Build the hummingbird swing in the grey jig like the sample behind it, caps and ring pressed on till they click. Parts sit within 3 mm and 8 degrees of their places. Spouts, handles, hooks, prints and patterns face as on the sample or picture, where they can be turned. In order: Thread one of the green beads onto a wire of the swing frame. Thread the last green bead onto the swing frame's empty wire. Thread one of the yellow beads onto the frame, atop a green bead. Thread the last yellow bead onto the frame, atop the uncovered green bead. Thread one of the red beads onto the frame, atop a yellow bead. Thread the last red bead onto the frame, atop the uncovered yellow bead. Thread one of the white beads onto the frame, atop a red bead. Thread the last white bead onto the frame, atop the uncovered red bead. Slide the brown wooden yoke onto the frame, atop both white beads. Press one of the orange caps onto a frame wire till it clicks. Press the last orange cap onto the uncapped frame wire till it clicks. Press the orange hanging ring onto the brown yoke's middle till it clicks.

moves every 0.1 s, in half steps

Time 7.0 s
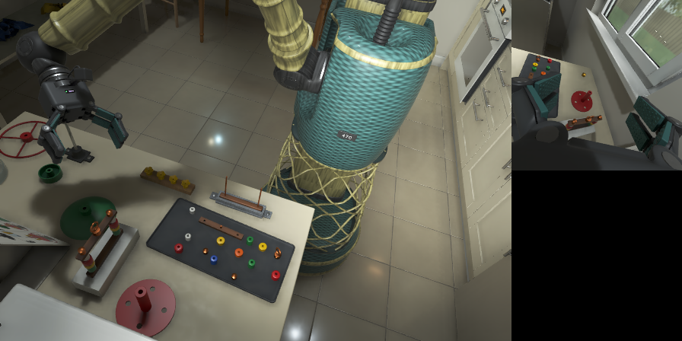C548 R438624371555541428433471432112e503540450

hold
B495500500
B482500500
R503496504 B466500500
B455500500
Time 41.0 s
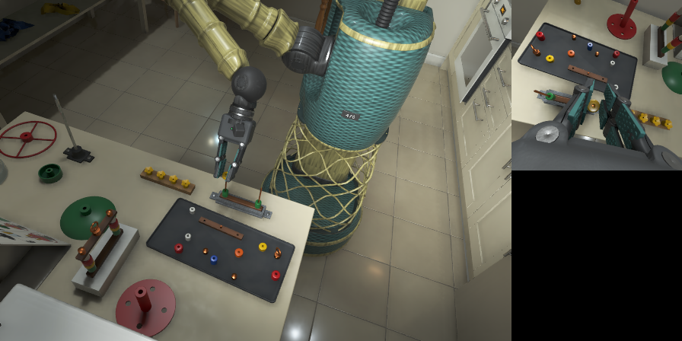C548 R503668400481582446405500533020e448586527

R503500499
hold
hold
R500508500
R500522500
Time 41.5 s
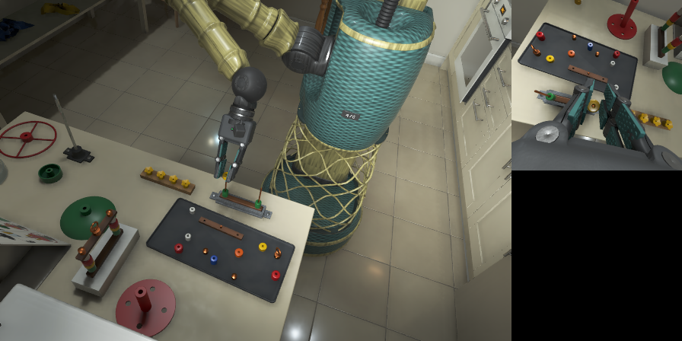C548 R503668400481582446405500533020e448586526

R500540500e491520487
R502550501
R502550501
R500540500
R500528500
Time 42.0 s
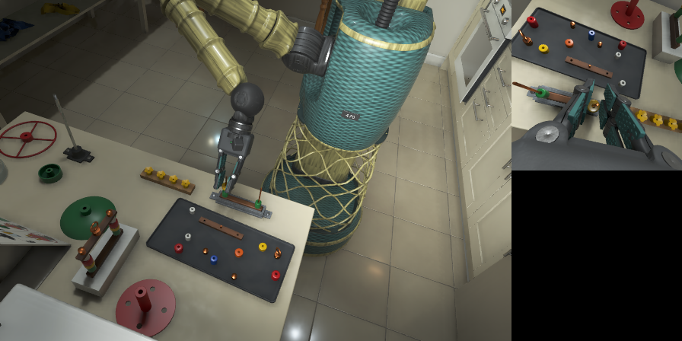C548 R503680400481582446405500533020e446591522

R502516501500500500514
R502508501
hold
hold
R501496498
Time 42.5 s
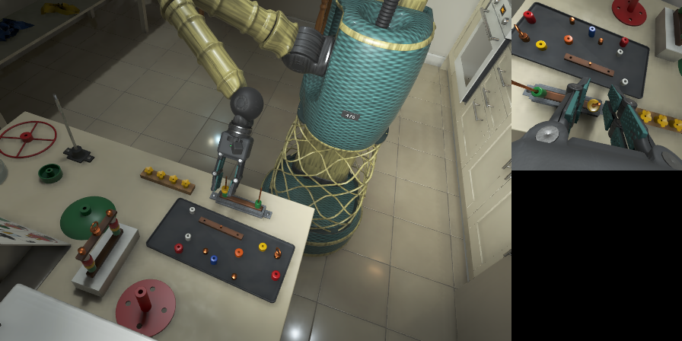C548 R503682400481582446405500533034e446591521

R498488490
R497474479
R497454459
R505442438
R521448422500502500500
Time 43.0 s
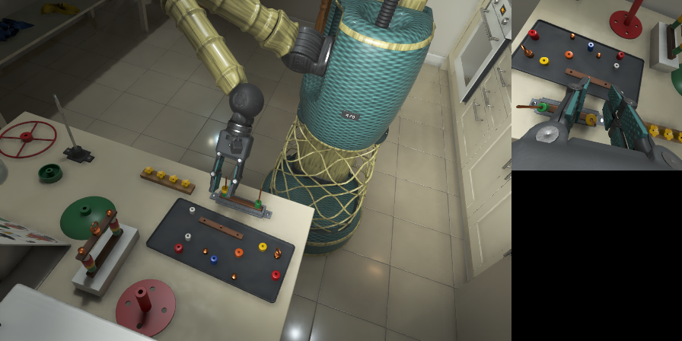C548 R503674392481582446405500533034e450585516

R539464412500502500495
R557490412500502500500
R570514420
R576534432500502500500
R575544443
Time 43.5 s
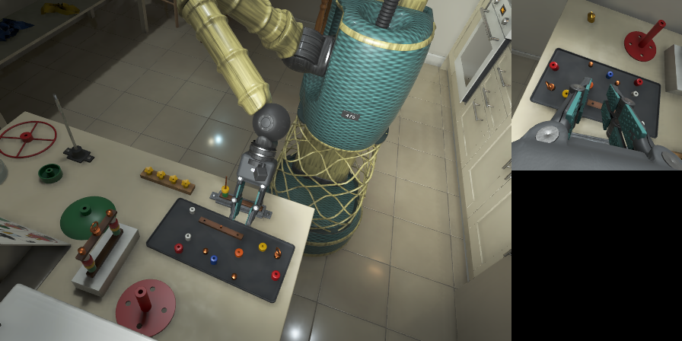C548 R518673370480582447406499535029e464573488

R567548456497502501500
R552544469
R535534481
R519522491
R508510497
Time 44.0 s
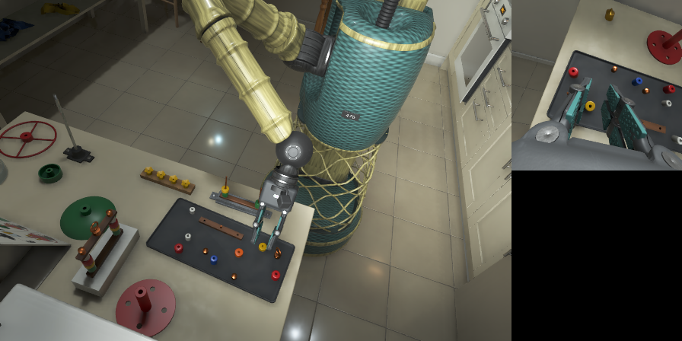C548 R530683362479582447407499536029e473574470

hold
R500500500
hold
hold
R500512500
R500526500
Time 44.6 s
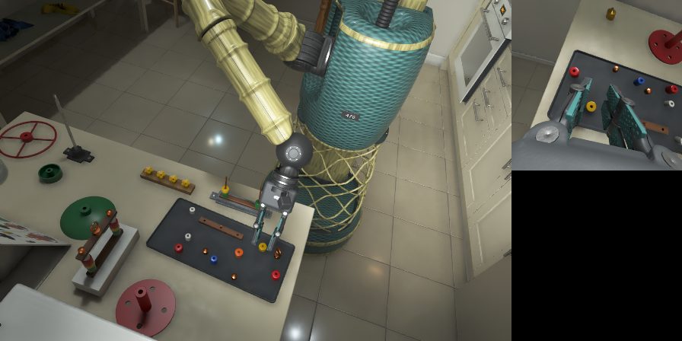C548 R530684362479582446407500535029e473575469

R500536500
R500538500
R502530501
R500520500
R500508500
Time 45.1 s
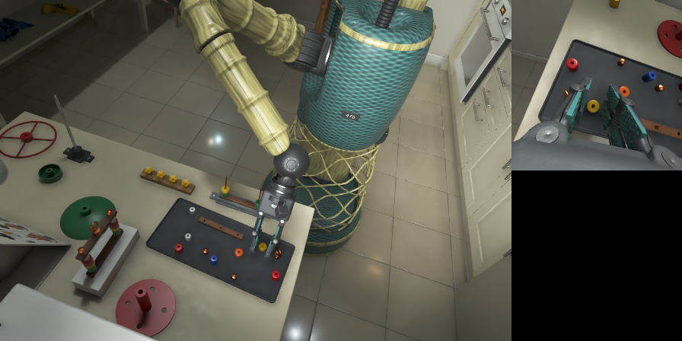C548 R530693362479582446407500535029e472579465

hold
hold
R502500501500500500471
hold
hold
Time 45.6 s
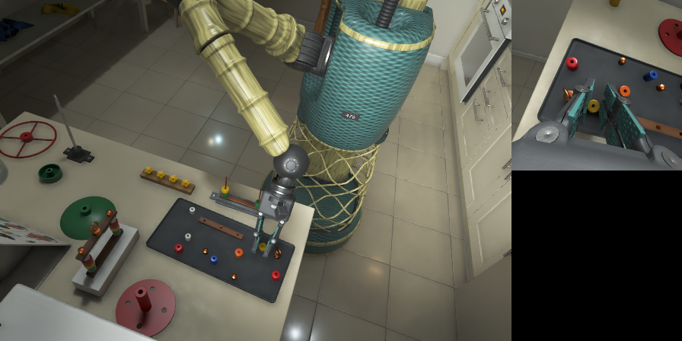C548 R530693362479582446407500536020e472579465

hold
R500490500
R499476502
R495454515
R491430533
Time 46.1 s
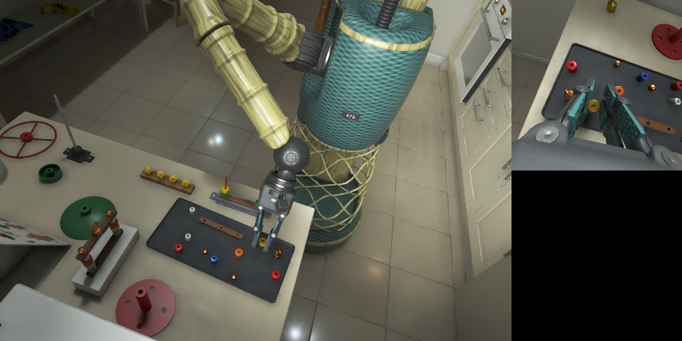C548 R529686364479582446406500535020e472576469

R484416552500498500500
R480416566500496500500e466476601
R481428568500496500500
R484442563502496501500
R491458551
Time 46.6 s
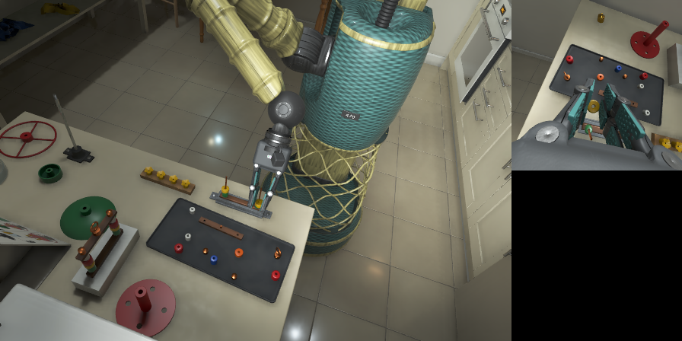C548 R525667381481582445405500532019e464570493

R497474534
R500488520
hold
hold
hold
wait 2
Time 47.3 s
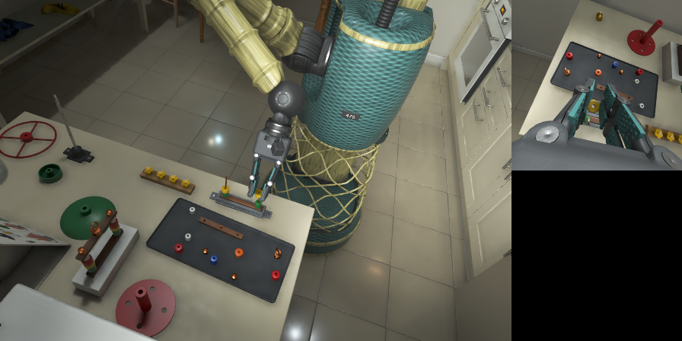C548 R525665384481582446405499532019e463569499

R503498508
R506498516
R508500526
R507502528
R507502523
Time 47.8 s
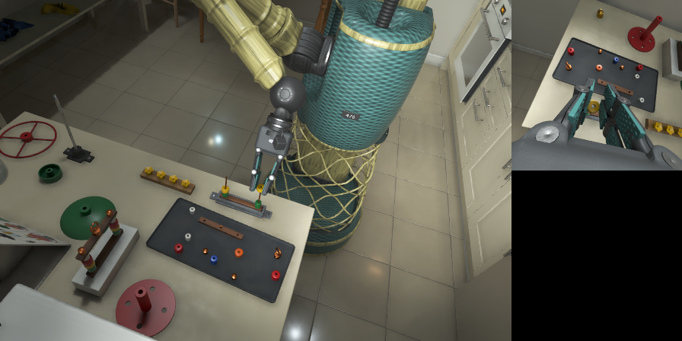C548 R526665390481582446405499532019e462569502

R507502519501500498500
R505504513
hold
R501506503
R502508501
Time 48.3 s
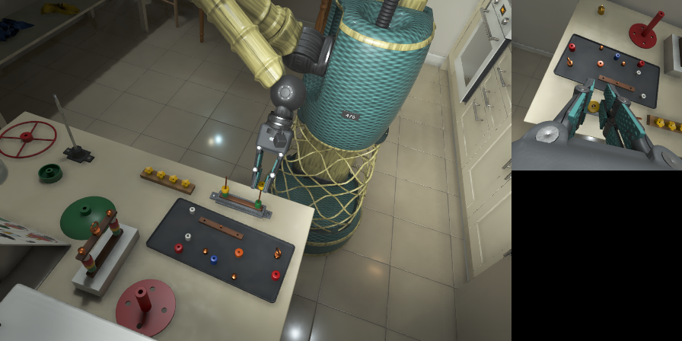C548 R527666392482582446405500532019e462570504

R500510500
R500510500
hold
hold
hold
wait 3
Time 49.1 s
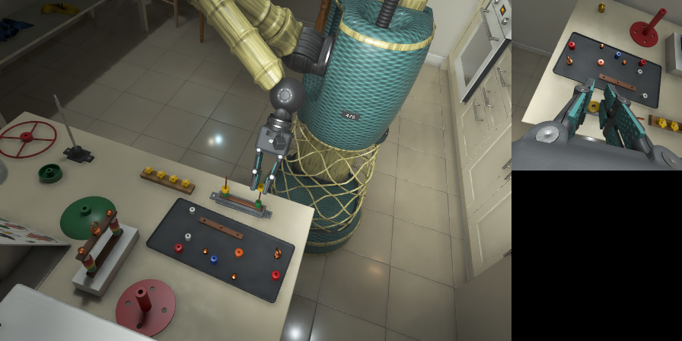C548 R527668392482582446405500532019e461571503

R502510501
R502522501
R501540498
R501552498
R500550500
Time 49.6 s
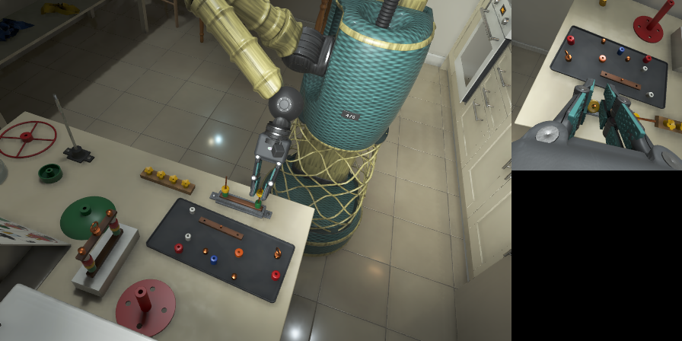C548 R527675392481582446405500532019e461573498

R500542500
R502528501
R502518501500500500514
hold
hold
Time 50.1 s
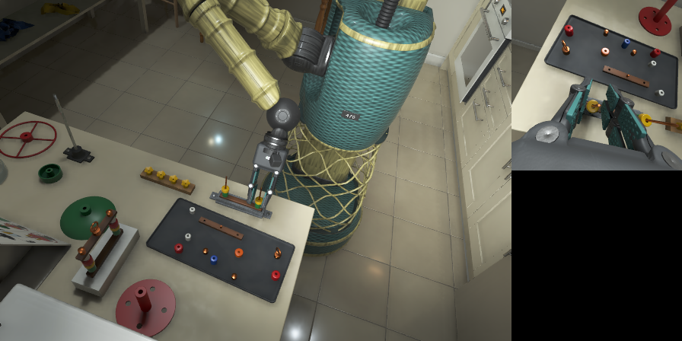C548 R527682392481582446405500532034e460576494

hold
R501498498
R497488492
R493476481
R479458464
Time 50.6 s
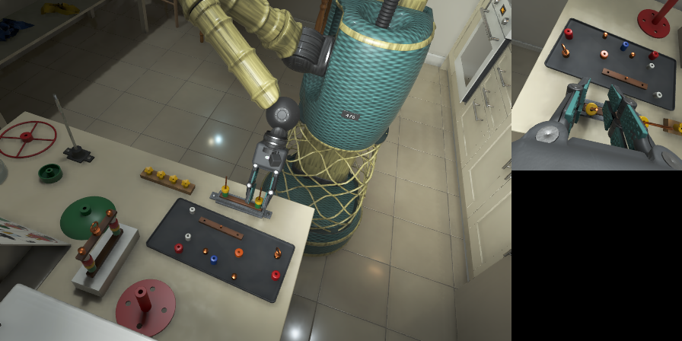C548 R526680390482582446405500532034e460575495

R464444445
R446448435499502502500
R432462433499504502500
R418480435499504502500
R411496441498504499500
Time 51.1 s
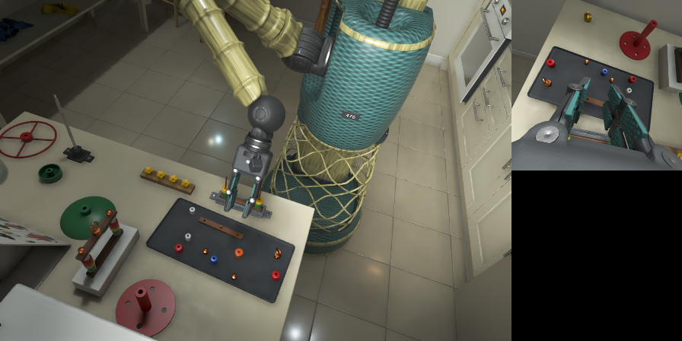C548 R510669374480582446406499534034e461574497

R408512446498504499500e478534496
R407526450497506501500e477538492
R408536457
R411542463499504502500
R423542471499504502500
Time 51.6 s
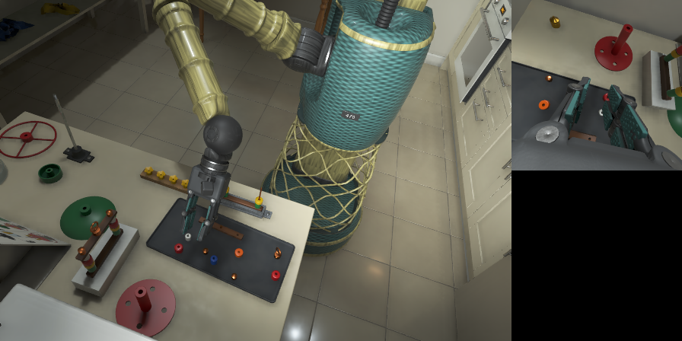C548 R486676361478582447407500538034e455583494

R439540478
R462530487
R481518493497502501500
R494510499
hold
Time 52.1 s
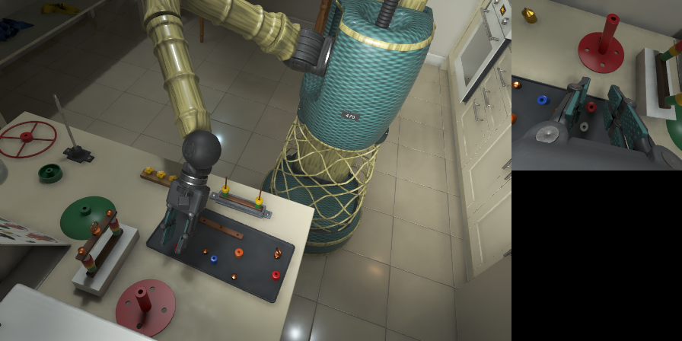C548 R476683357477581446408500539034e453588493

hold
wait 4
R503498499
hold
R502498501
hold
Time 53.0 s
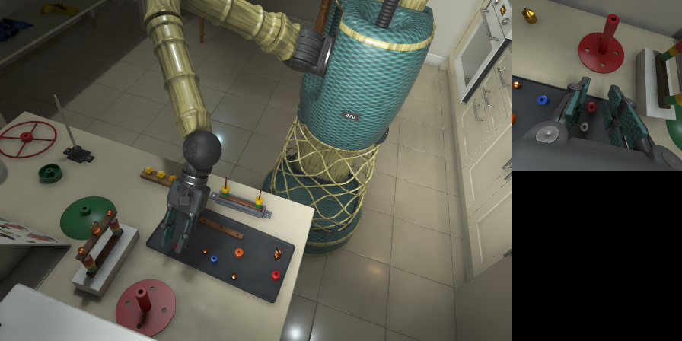C548 R476683357477581446408500539034e453587493

hold
R502512501
R503526499
R503536499
R500538500
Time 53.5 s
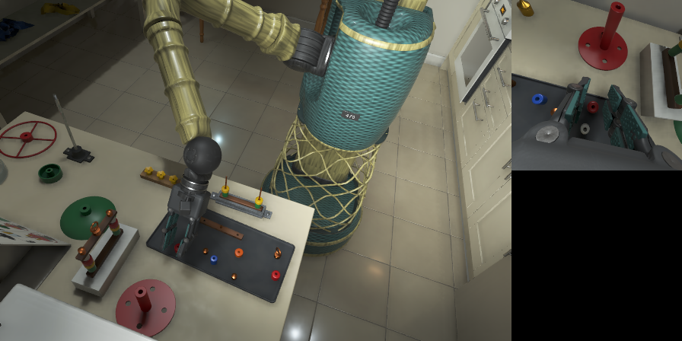C548 R476689357477581446408500539034e453589491

R501532503
R500518500
R500508500
hold
R502500501
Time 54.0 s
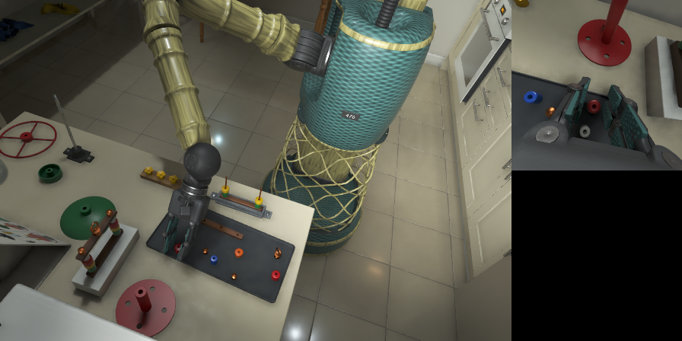C548 R476693357477581446408500539034e453591489

R502498501500500500466
hold
hold
hold
R500498500
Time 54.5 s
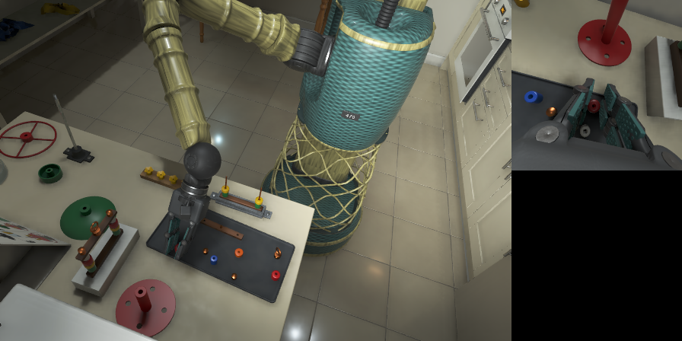C548 R476693357477581446408500539021e453591490

R504488502
R507474508
R518456522
R529442538500498500500
R542438553
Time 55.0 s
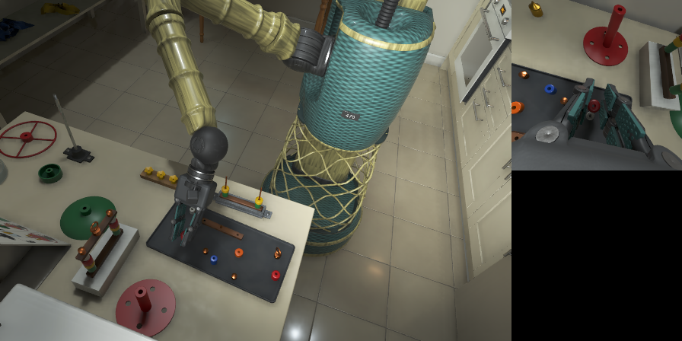C548 R481682363477581446408500539021e453587496

R547442564502496501500
R554448569502494501500
R555454572501492498500
R555458572501494498500
R552460568503494499500
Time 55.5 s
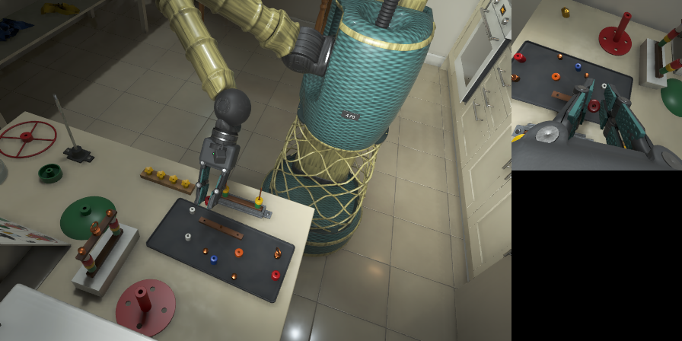C548 R494670382480581445406500534021e451583512

R545466561502496501500
R536474550
R524482533
R513488519
hold
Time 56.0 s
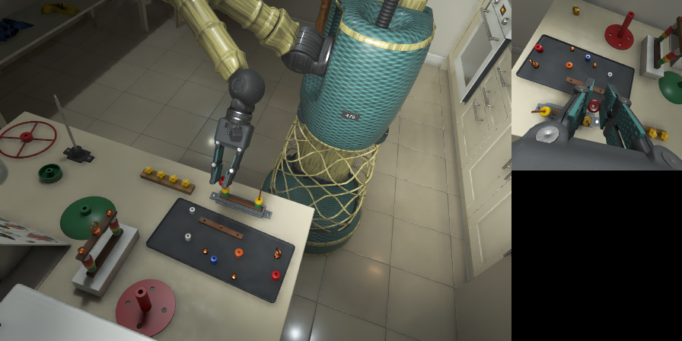C548 R501664392481581445405500533021e451582521

R501498503
hold
hold
hold
R506500507
R506500516
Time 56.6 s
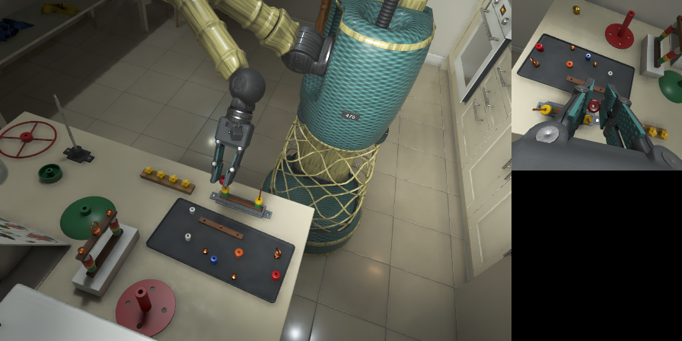C548 R502664393481581445405499533021e451582522

R508500526
R508500530
R508502526e488518521
R506504520e491516515
R503504512
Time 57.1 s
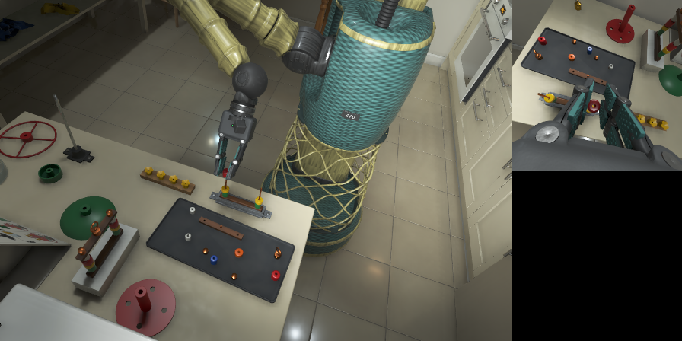C548 R503665400481581445405500533021e449586527

R502502505
R502504501
R502508501
R502510501
R500510500
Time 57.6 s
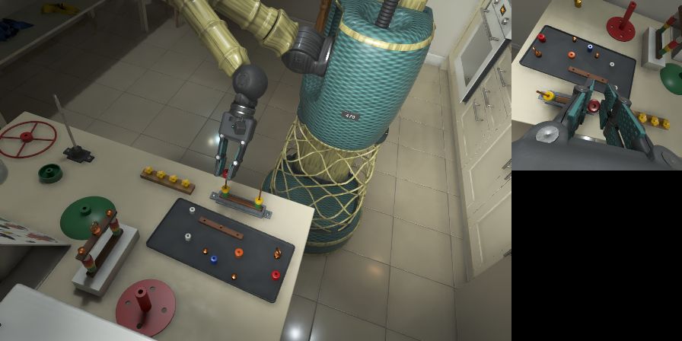C548 R503666400481581445405500533021e448586527

R500508500
hold
hold
hold
hold
R501512498
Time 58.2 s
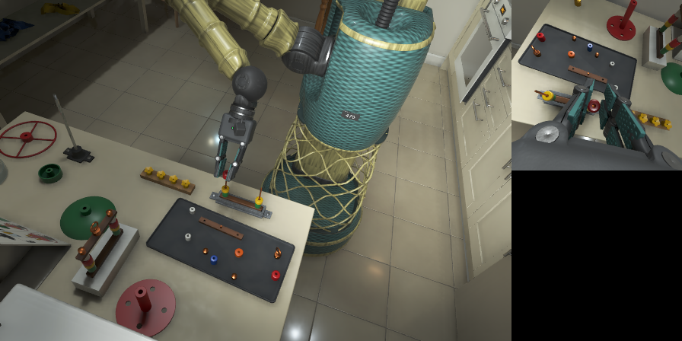C548 R503667400481581445405500533021e448587527

R501528498
R502544501
R502548501
R502538501
R502524501500498500513
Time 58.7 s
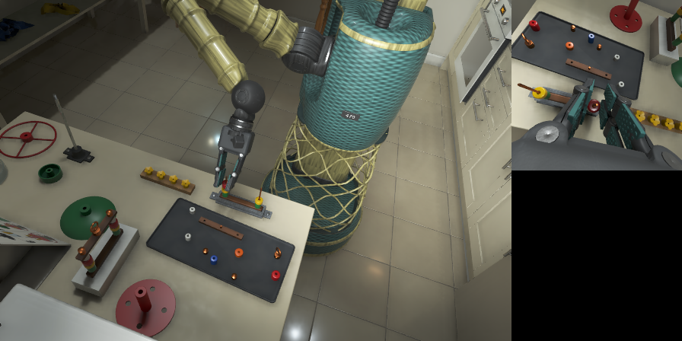C548 R503678400481581445405499532021e447589523

R502510501
R500504500
hold
R501498498
R499488488
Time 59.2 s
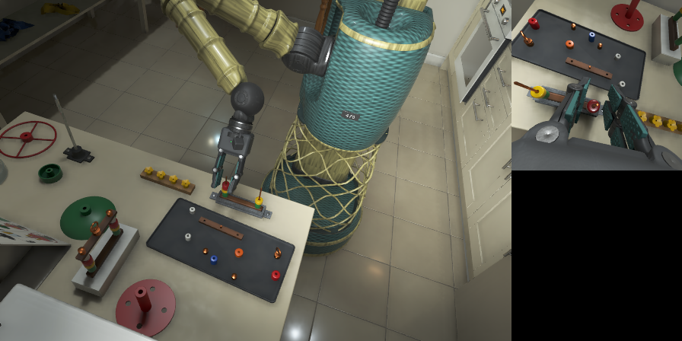C548 R503679400481581445405500532034e447590523

R497478472
R501468445
R510462421500498500500
R527468404
R544480401500496500500
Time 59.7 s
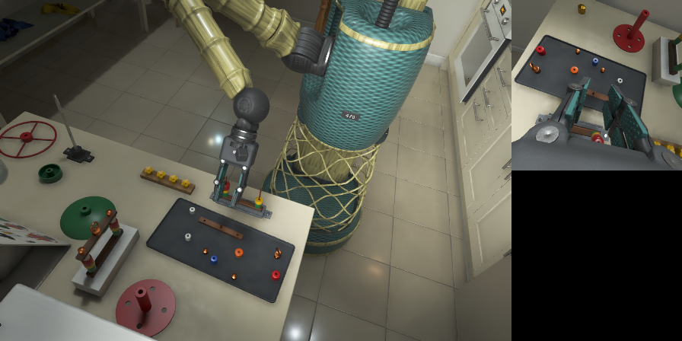C548 R507671381482581445405500531034e454580509

R555494402500494500500
R562504405500494500500
R567514410498494499500
R574520413498494499500
R574526418500494500500
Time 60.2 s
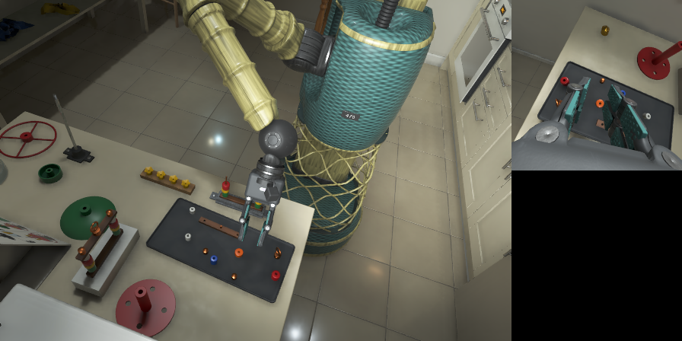C548 R524674357485582445403499526034e468573479

R573530424500494500500
R565532436
R554528450
R538522467498498499500
R522516482
